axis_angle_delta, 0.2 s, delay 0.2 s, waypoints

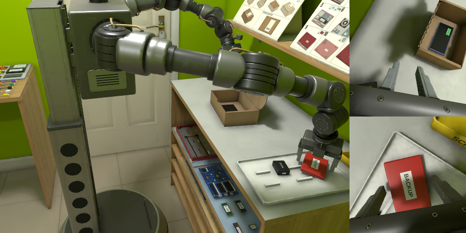R 691 -436 29, 20 19 -96, 68 -74 0, 95. L 690 188 142, 14 -57 -81, -99 -13 -8, 35. Base. Camera 15 -1040 633, 25 84 -49, 96 -27 1

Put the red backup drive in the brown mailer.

right position: 0.1 0.1 -0.7; rotation: -0.32 -0.50 0.80 0.6
left position: -0.1 -0.1 0.1; rotation: 0.26 -0.92 -0.31 0.1
base: 0.1 0.0 0.0
